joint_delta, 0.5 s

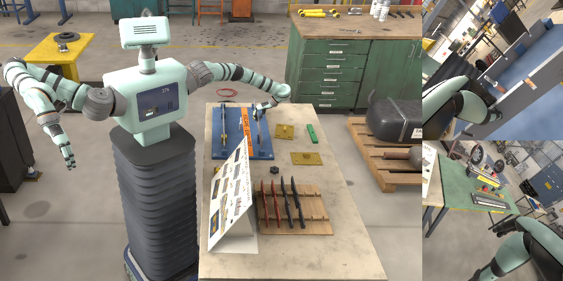R joints 73 147 -63 134 135 -62 26, 256 -427 436, 0 0 -100, 100 0 0, 81, tips 13 -10 103, 18 89 104, 3 90 105. L joints -35 67 16 59 149 -142 -113, -5 638 83, -7 -11 -99, 48 87 -13, 0, tips 10 -34 104, 16 -46 105, 1 -48 108. Torso joints 400. Base. Camera 1284 -602 1151, -67 48 -57, 58 82 0

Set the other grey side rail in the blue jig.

R500500498499500501498500t500500500i500500500m500500500 L503498499498495501499499t504471485i501518491m502509496 B500500500
